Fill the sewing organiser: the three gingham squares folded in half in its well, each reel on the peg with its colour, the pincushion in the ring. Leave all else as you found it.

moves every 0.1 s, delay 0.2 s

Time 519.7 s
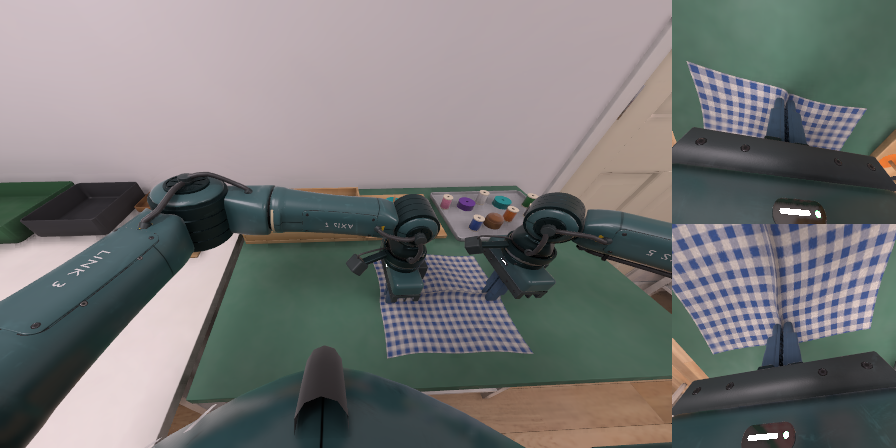C542 R582610313500600501497499600002e631544258 L529610311500600500496500600002e454547308

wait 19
R500498500 L500498500
R500494500 L500493499
R500487500 L500487499
R500482499 L500482500
R500479500 L500478500
R500477500 L500477500
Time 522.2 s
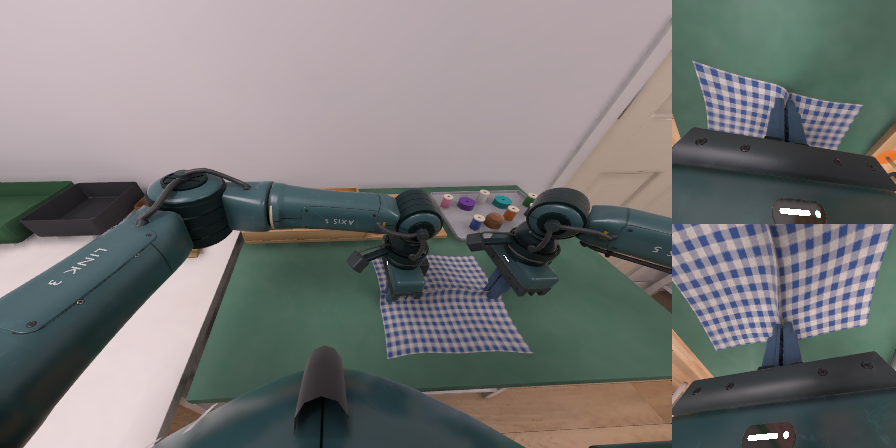C542 R582606313500600500497500600002e631543257 L529607311500600500497500600002e454546308

R500476500 L500476500
R500477500 L500476500
R500477500 L500476500
R500476500 L500476500
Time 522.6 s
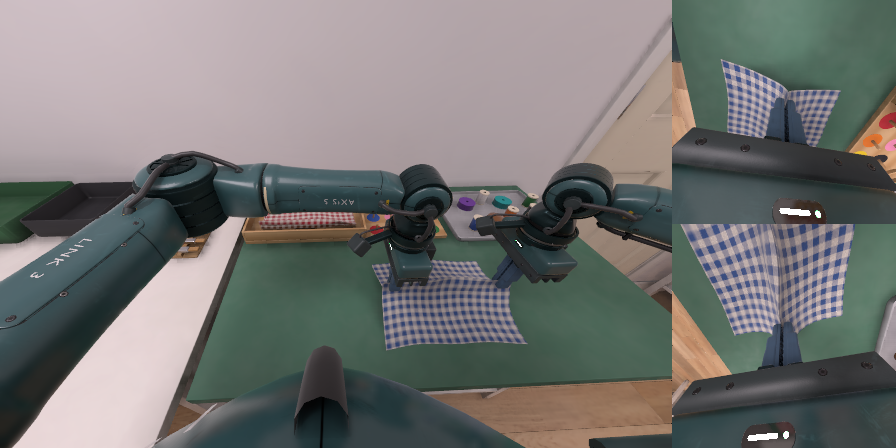C542 R582596313500600501497499600002e631541257 L529597311500600500497500600002e453540308

R500476500 L500476500
R500476500 L500476501
R499477500 L500477501
R498477502 L498477502501500500500
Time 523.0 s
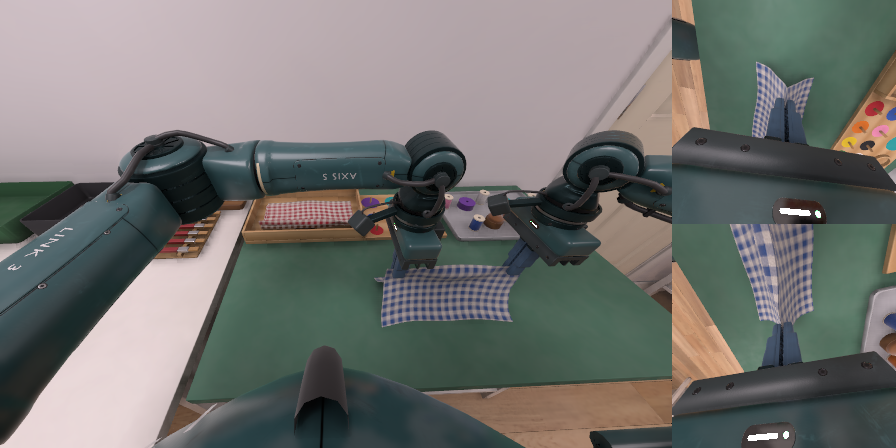C542 R582586313500600501497499600002e631540257 L529586311500600500497500600002e453535308

R494479505501500500500 L494478504
R489481508 L489481507502501500500
R485485511502500500500 L485485511503500500500
R483489513503500500500 L482489513503500501500
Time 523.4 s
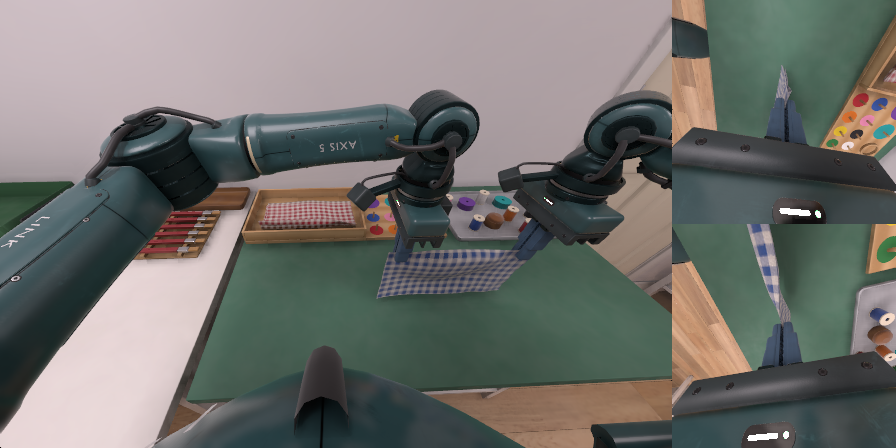C542 R581576314500600501497499600002e630538260 L527575312500600501497499600002e453529307

R482493513504500500500e492491516 L481493514503500501500
R481495514504500500500e491492517 L481495514503500500500
R480495514504500500500 L480495514503500500500
R480496514503500501500 L480495514503500500500
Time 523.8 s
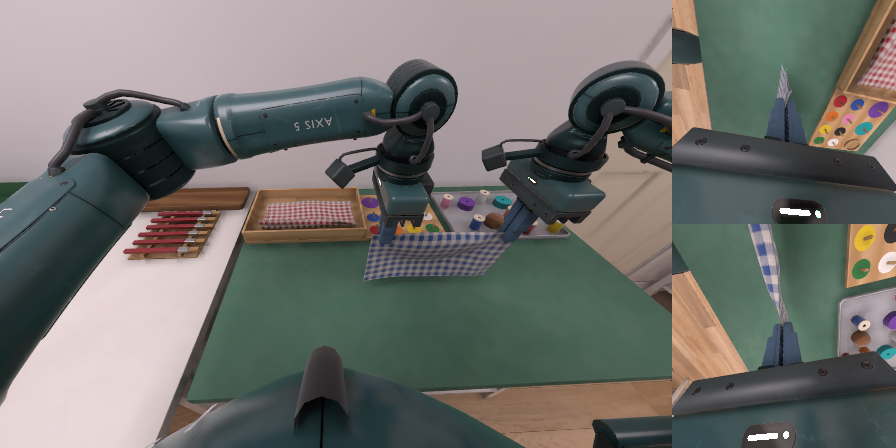C542 R573570319500600505497495600002e627535268 L520570317499600505497495600002e446526307

R481495514503500501500 L480495514504500500500
R481495514504500500500 L481495514504500500500
R481495514504500500500 L481495514503500501500
R481495514504500500500 L480496514503500501500
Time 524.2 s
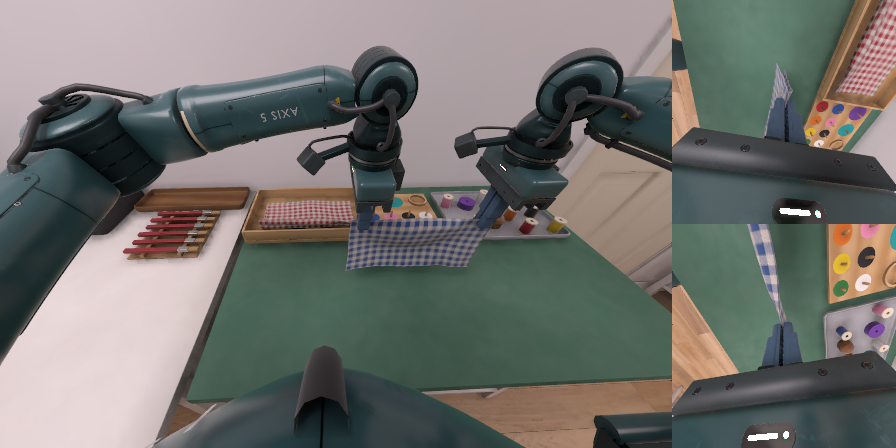C542 R565568326499600510497490599002e622533276 L511568324500599510497490599002e438525307

R481495514504500500500 L480496514503500500500
R480495514504500500500 L480495515503500500500
R480496515503500500500 L481495515504500500500
R481496516504500500500 L481496515504500500500
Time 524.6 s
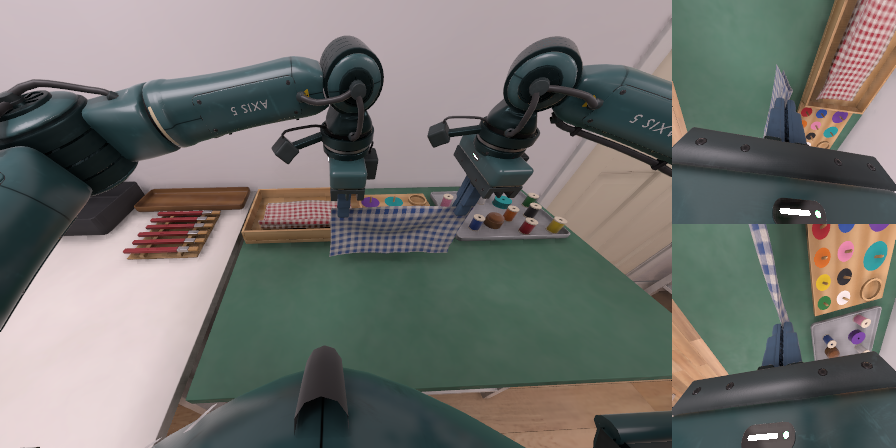C542 R556566332499599515497485599002e616531284 L503566330499599515497485599002e430524306

R482497516504500500500 L482496516503500501500
R483497516504500501500 L482497517504500501500
R483498518504500501500 L483498518504500500500
R483499519504500500500 L483499518504500500500
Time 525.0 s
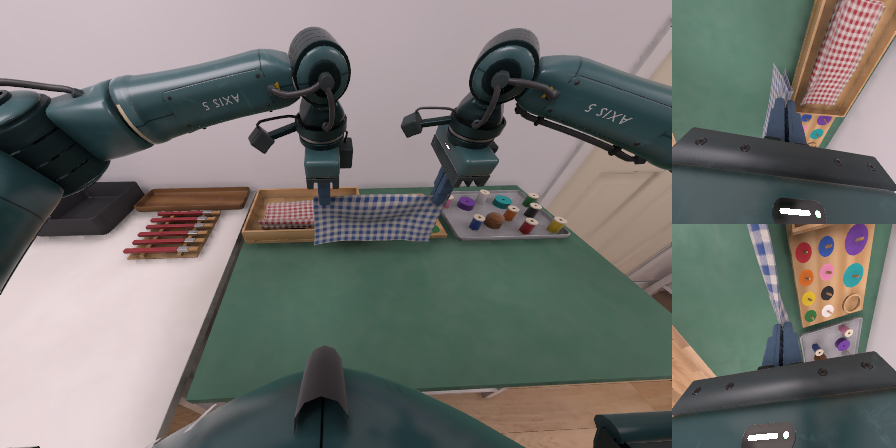C542 R548564339500598520497480598002e610529291 L494564337499598520497480598002e424524305

R484500519504500500500 L483500519504500500500
R485501519505500500500 L484501520504500500500
R485501520505500500500 L484501520504499500500
R484500520504500500500 L485500519504500501500
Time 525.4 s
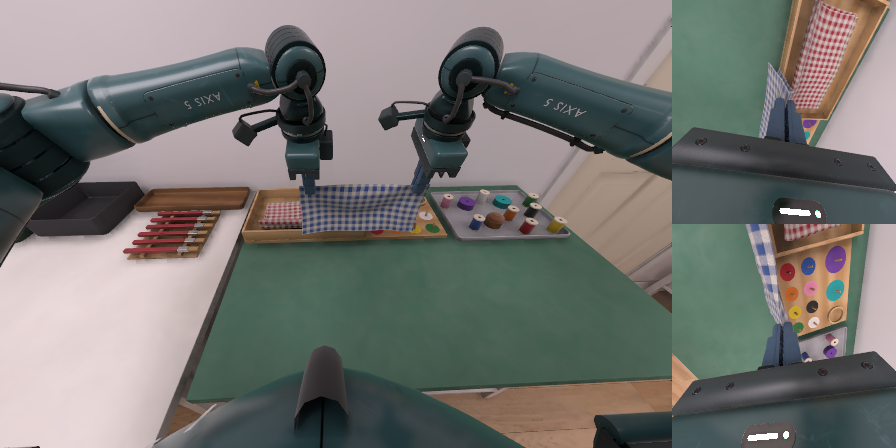C542 R540563347499597526497474597002e603529296 L487563345499596526498474596002e418524303

R484500519504500500500e485496509 L485500520504500501500
R485500520505500500500 L484500520504500500500
R485499520505500500500 L484500519504500500500
R485500519504500501500 L485500519504500500500
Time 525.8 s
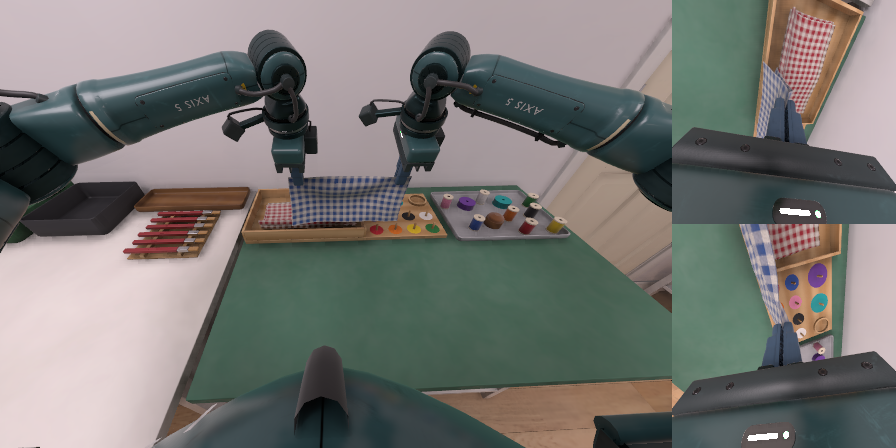C542 R533564356499595531497469595002e596528301 L480563354498595532497468595002e415525302

R485500519504500501500 L485500519504500500500
R484500520505500500500 L484501519505500500500
R485500520505500500500 L484501519505500500500
R485500519504500500500 L485500520504500500500
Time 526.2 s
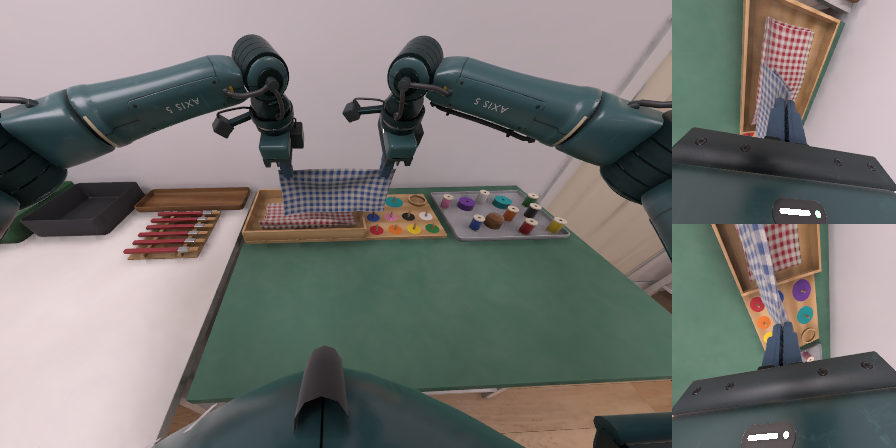C542 R527564365498593537498463593002e589528305 L473564363499593537497463593002e412527301

R485500519504500500500 L485499520504500501500
R485500519505499500500 L484500519504500501500
R485499519505499500500 L485500519504500500500
R484499520505500500500 L484500519504500500500
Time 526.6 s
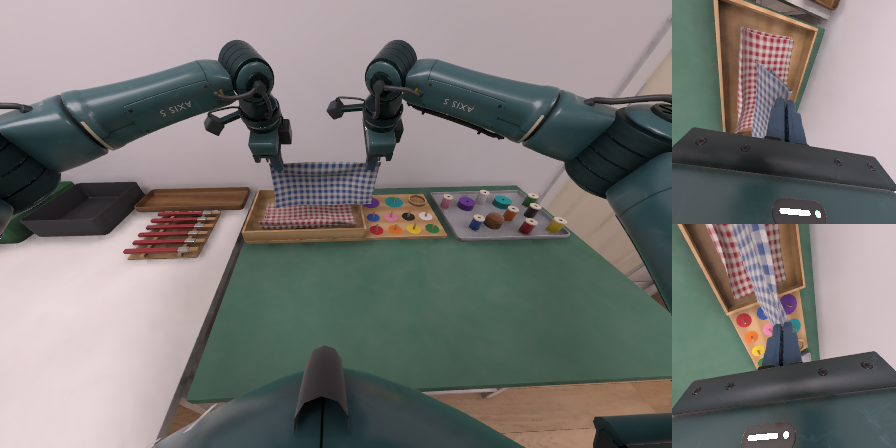C542 R520564373499590543498457590002e581528308 L466564372498590543498457590002e410528301

R484500520504500500500 L484500520504500500500
R485501519504500501500 L485501520505500500500
R487503520505500501500 L487503519505500500500
R488506520506500500500 L488506519505500501500
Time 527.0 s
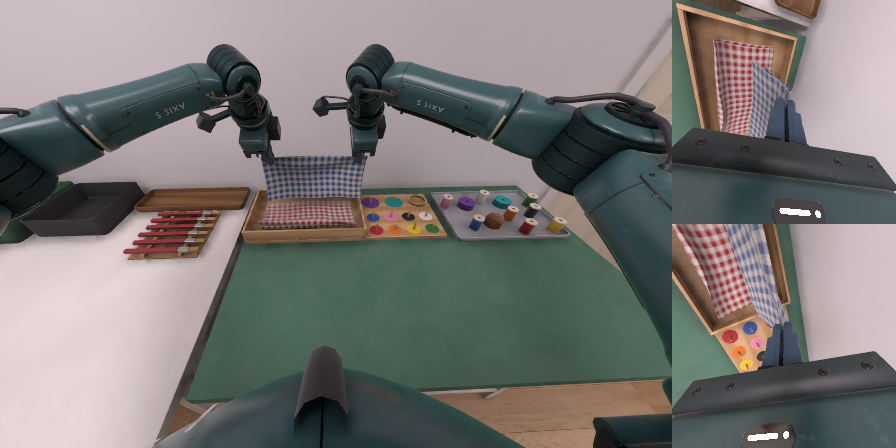C542 R513564382499588548497452588002e572528311 L459564381498587549498451587002e409529300

R491509517505500500500 L491510517504500501500
R495512513504500500500 L496512514504500500500
R499511509504500500500 L499511510504500500500
R500508506 L499508506
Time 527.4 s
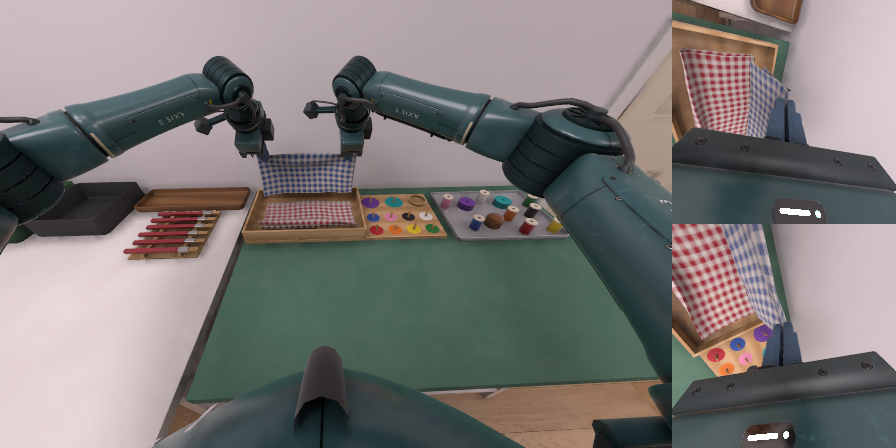C542 R508567391498584554498446584002e565530312 L454567389498584554498446584002e409531301

R500504503 L500504502501500500500
hold
R500500500 L500500500
hold
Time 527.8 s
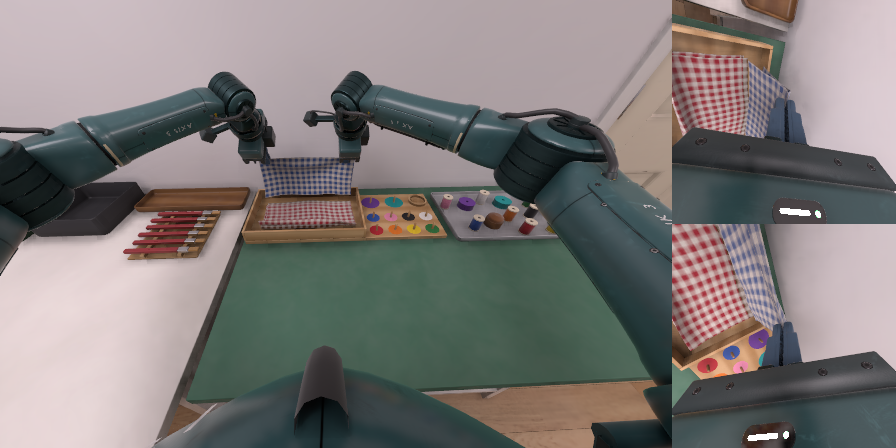C542 R507570394498582557498443582002e564532312 L454570392498582557498443582002e409534301

hold
hold
hold
hold
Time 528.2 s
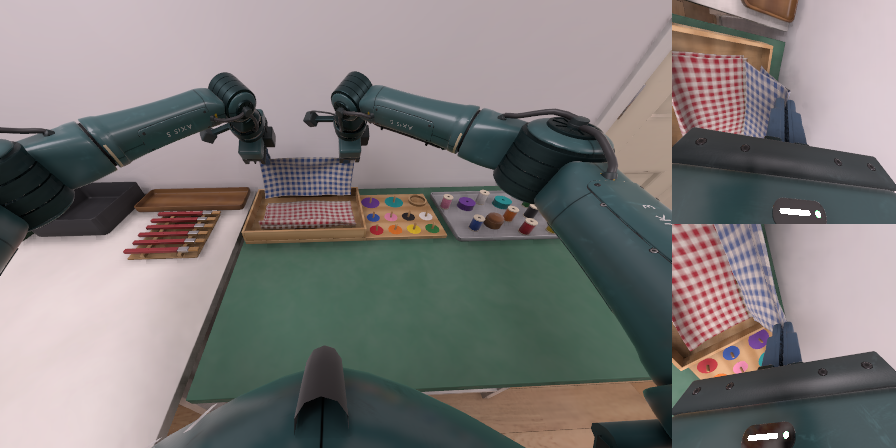C542 R507570394498582557498443582002e564532312 L454570392498582557498443582002e409534301

hold
hold
hold
hold
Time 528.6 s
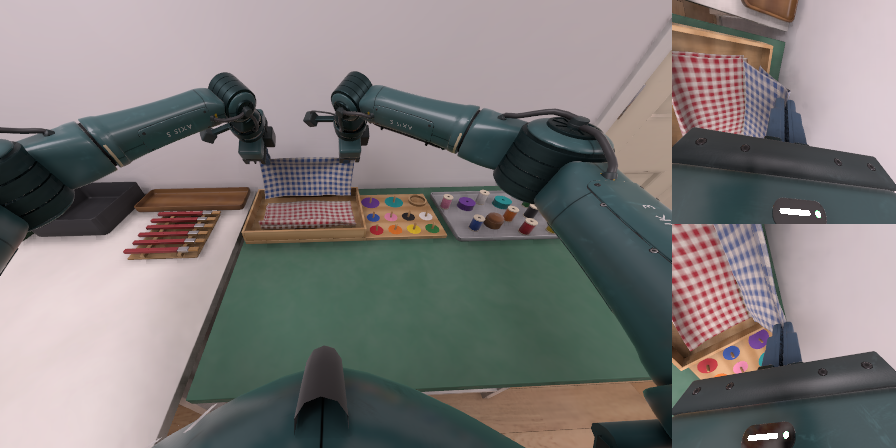C542 R507570394498582557498443582002e564532312 L454570392498582557498443582002e409534301

R500502500 L500502500
R500505500 L499505500
R500507500 L499508501
R500509500 L500509501
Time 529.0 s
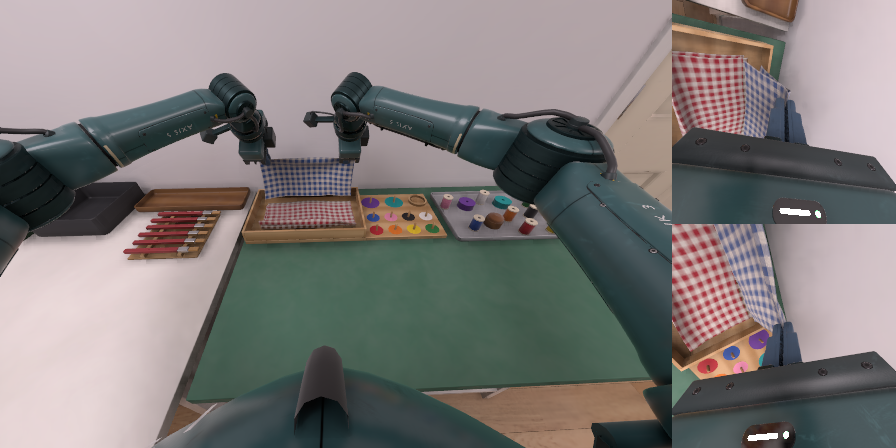C542 R507571394498582557498443582002e564532313 L454571392498582557498443582002e409534301

R500511499 L500511499
R500512498 L499512497
R500511496 L499512496
R500511494 L500511494
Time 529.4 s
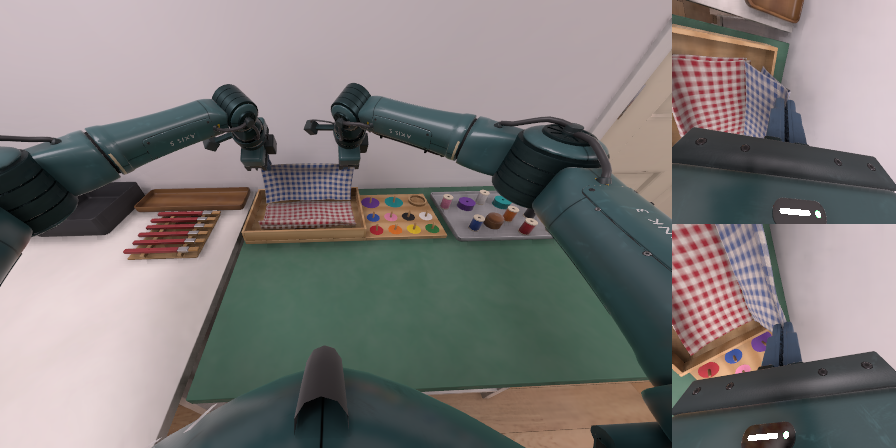C542 R507575393498582557498443582002e564534313 L454575392498582557498443582002e409536301

R500510492 L500509493
R500510491 L500509491
R501509491 L501509491
R501508491 L501509491
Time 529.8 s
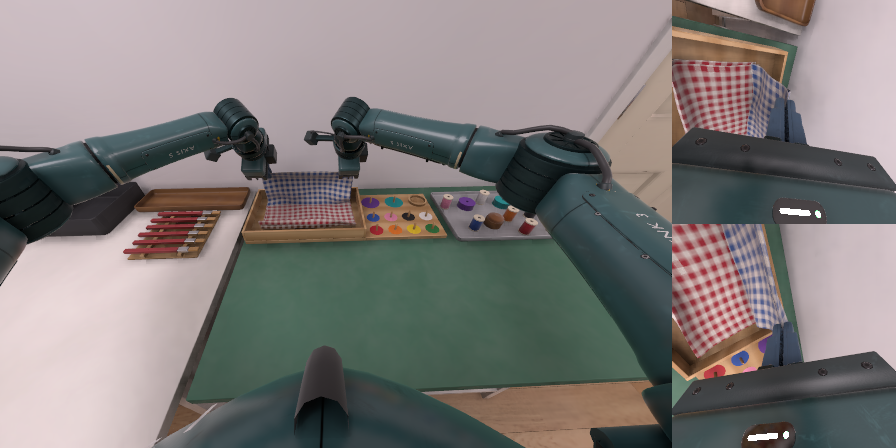C542 R507580390498582557498443582002e566536313 L454580389498582558498442582002e406538300

R500508491 L500509491
R500509491 L500508491
R501509491 L500508491
R501508491 L500508490
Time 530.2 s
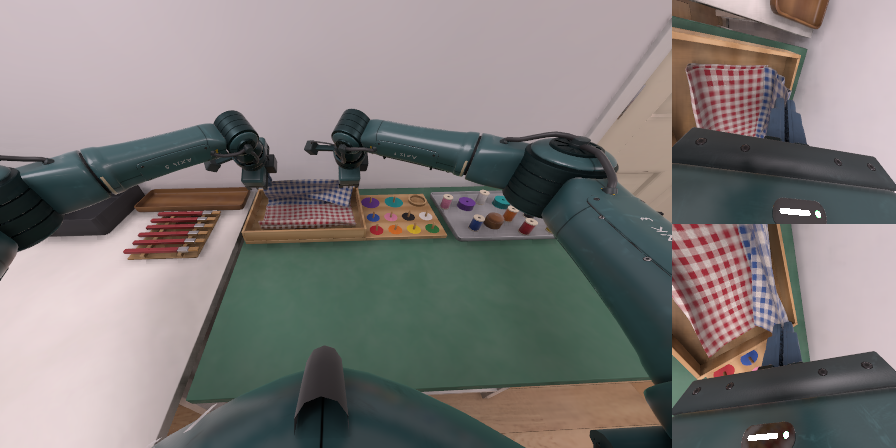C542 R507584386498582557498443582002e569538312 L454584385498582557498442582002e404540298

R500508491 L500509490
R500509491 L501509490
R501508491 L501508491
R501507490501500500500 L500507491
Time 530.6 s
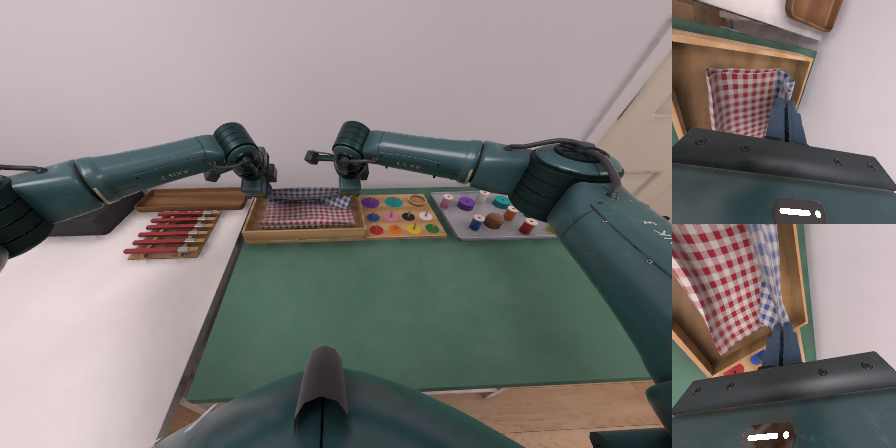C542 R507587382499582557498443582002e572539312 L454588380498582557498443582002e401541297

R500507489 L500507490501500500500
R500508490 L500507490
R500508490 L500507490
R501507490501500500500 L501507490
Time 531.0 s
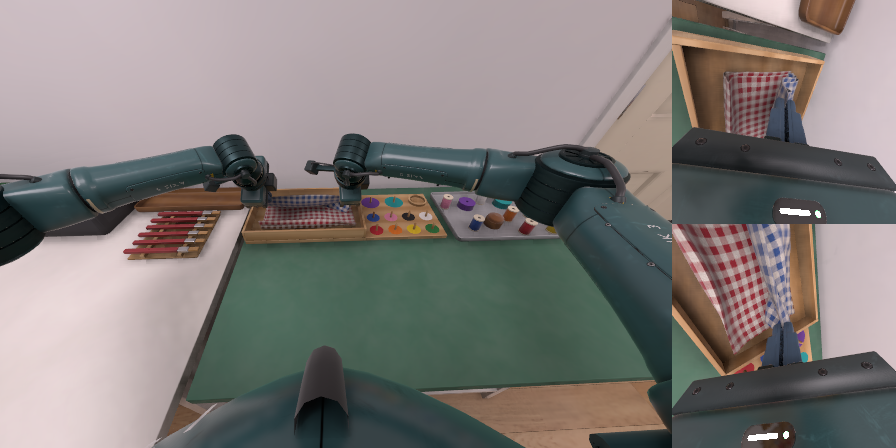C542 R508591378498582558498442581002e574541311 L454591376498581558498442581002e398543295

R501507490 L501507490501500500500
R500507490501500500500 L500507490
R500507490 L500507489501500500500
R501506490501500500500 L500507489
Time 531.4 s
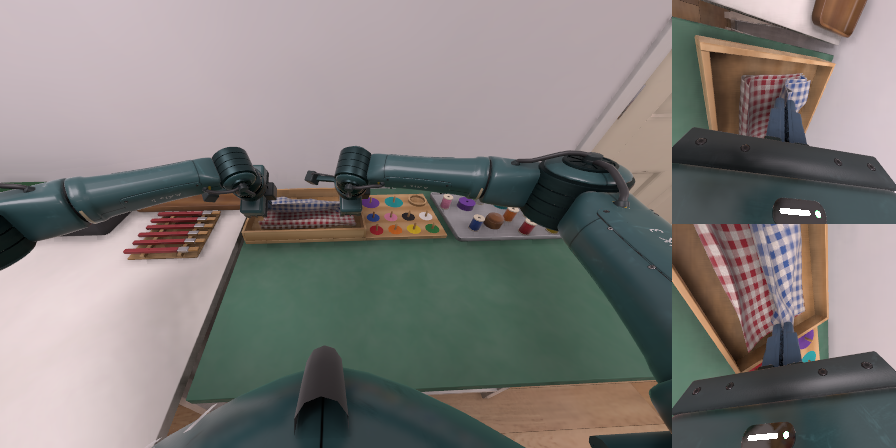C542 R508594373498581559498441581002e576542311 L454594372498581559498441581002e396544294

R501506491 L500506491
R500506491 L501506492501500500500
R500505494 L500505494
R500503496 L500503496
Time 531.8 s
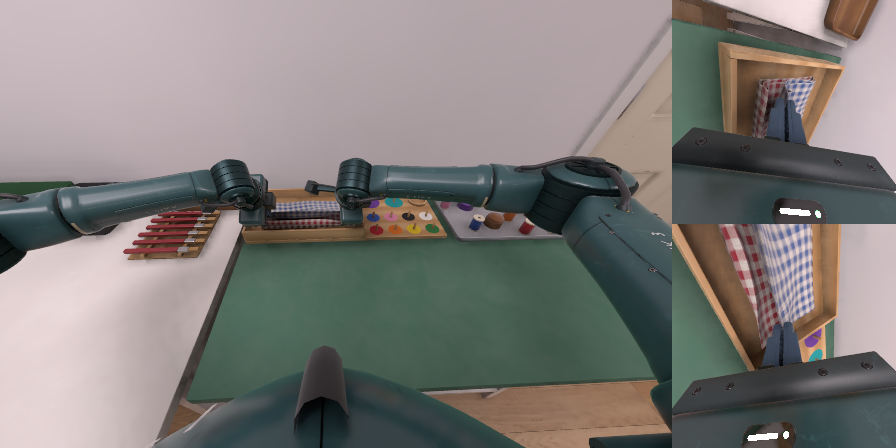C542 R508597369498580560498440580002e578544310 L455597367498580560498440580002e394546292

R500501498501500500500 L500501498
R500500499
hold
L500500500
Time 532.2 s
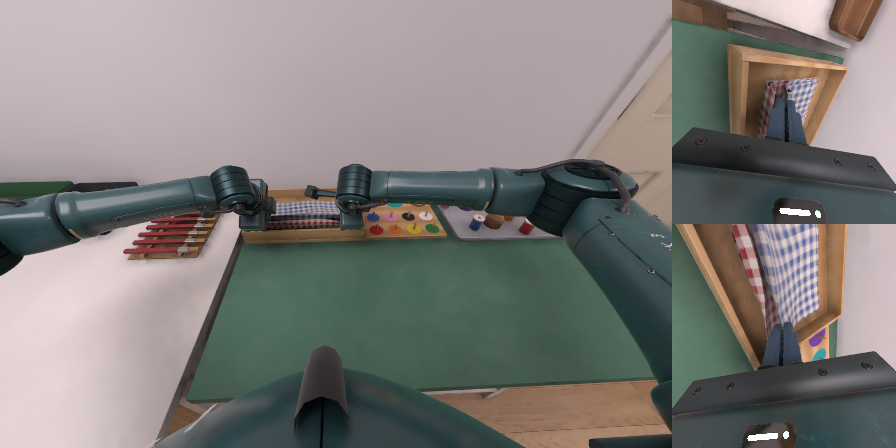C542 R508598367498580560498440580002e579544310 L455598366498580560498440580002e393546291

hold
R500500500500500500517 L500500500500500500516
hold
hold
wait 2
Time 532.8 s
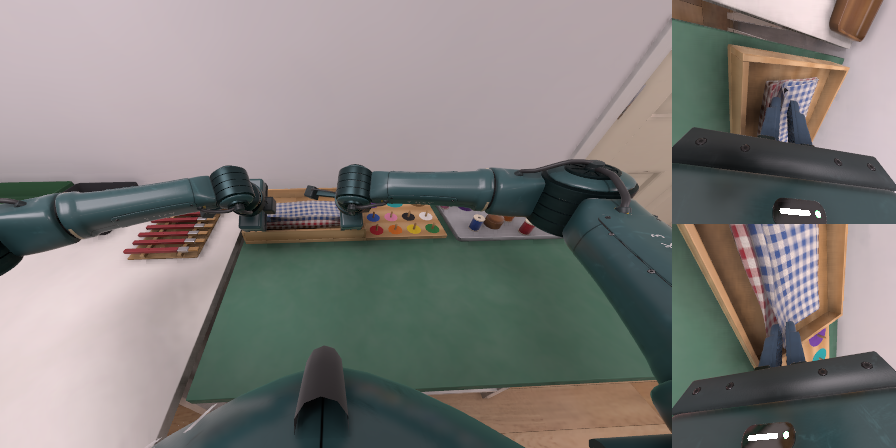C542 R508598367498580560498440580012e579544310 L455598366498580560498440580016e393546291

hold
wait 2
R500498499 L500498498
R500495497 L500496496
R501492494 L500493495
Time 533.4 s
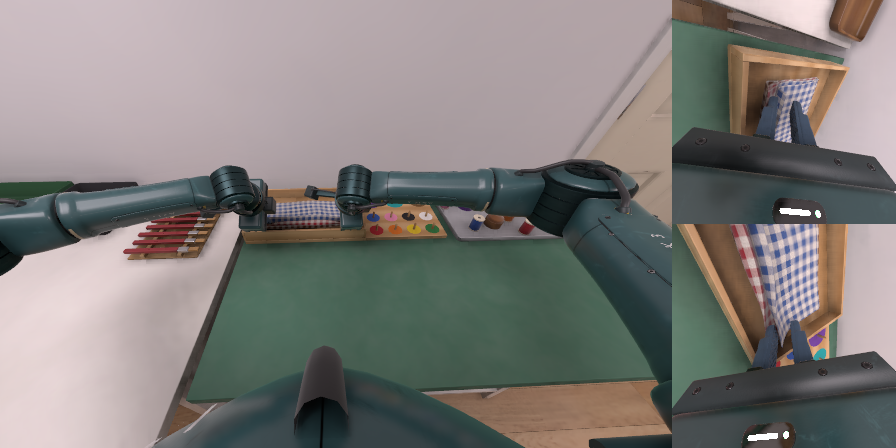C542 R508598367498580560498440580019e579544310 L455598366498580560498440580018e393546291

R501491493 L501490494
R500490492 L501489492
R500489491 L501488491
R501488491 L500488491
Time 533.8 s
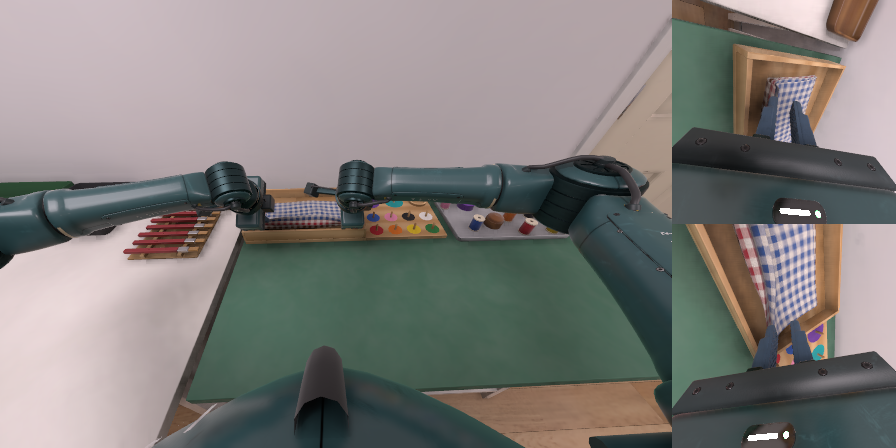C542 R508594364498580560498440580019e580543310 L455594363498580560498440580018e392545290

R500488491 L500488491e496491497
R500489492 L500489491
R500490493 L500491492
R501492494 L500492495
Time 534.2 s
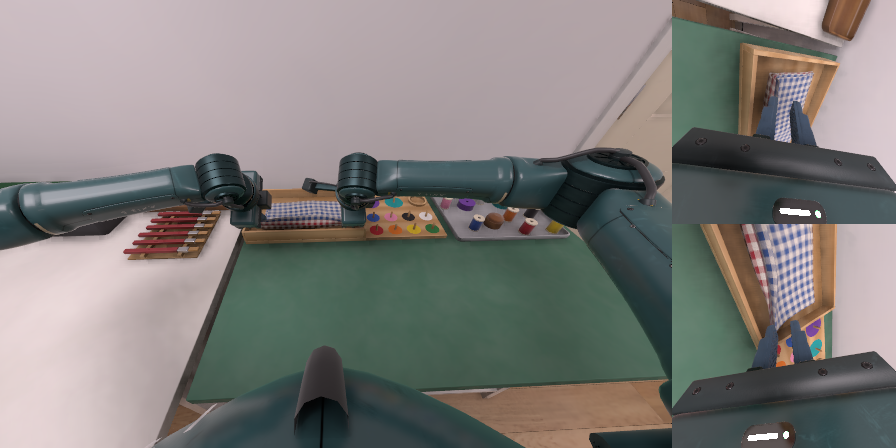C542 R508589360498580560497440580019e581540309 L455589359498580560498440580018e390542289

R500495496 L500494497
R500498498
L500500499
hold
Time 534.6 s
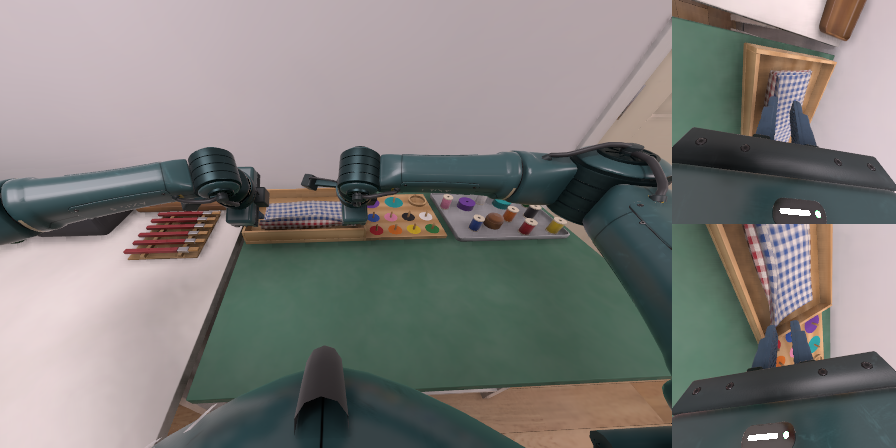C542 R508586358498580560498440580019e582538309 L455586357498580560498440580018e389541288

hold
hold
B500497500
B501491500
B501485500
